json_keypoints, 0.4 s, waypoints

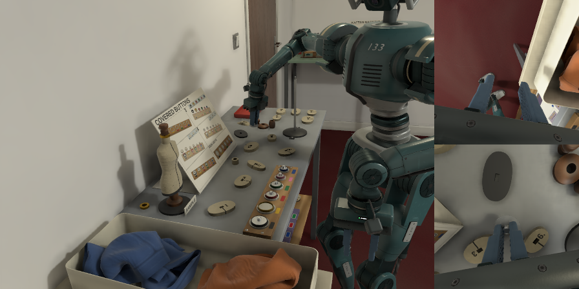R 281 -483 84, 7 -15 -99, -93 -37 -1, 11. L 421 418 101, -1 -1 -100, 76 -65 0, 40. Base. Camera 876 932 661, -26 -88 -40, -95 31 -8
{"right": {"points": [272.9, -464.5, 202.1, 295.2, -476.9, 83.8, 266.7, -488.4, 83.6]}, "left": {"points": [422.2, 418.7, 221.5, 443.7, 398.0, 101.5, 398.5, 437.0, 101.5]}, "base": [0.0, 0.0, 0.000]}

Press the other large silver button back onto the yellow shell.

{"right": {"points": [269.0, -317.9, 202.1, 287.0, -331.3, 83.8, 268.8, -339.5, 83.6]}, "left": {"points": [421.7, 418.4, 221.7, 443.4, 397.8, 101.7, 398.2, 436.9, 101.7]}, "base": [-0.1, 0.0, 0.000]}
